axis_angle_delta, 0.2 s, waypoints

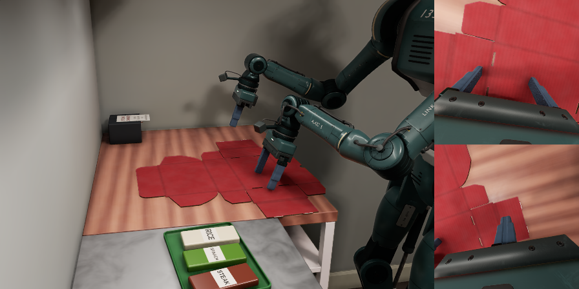R 540 -308 84, 33 4 -94, 10 -100 0, 0. L 475 -11 18, 36 6 -93, 17 -98 0, 100. Base. Camera 655 1067 508, -4 -94 -34, -100 4 0

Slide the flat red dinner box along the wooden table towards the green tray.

right position: 0.1 0.0 0.0; rotation: 0.01 1.00 0.05 0.2; gripper: 0.0
left position: -1.5 2.4 -1.1; rotation: -0.12 0.12 -0.99 4.1; gripper: 10.0
base: 0.0 0.0 0.0
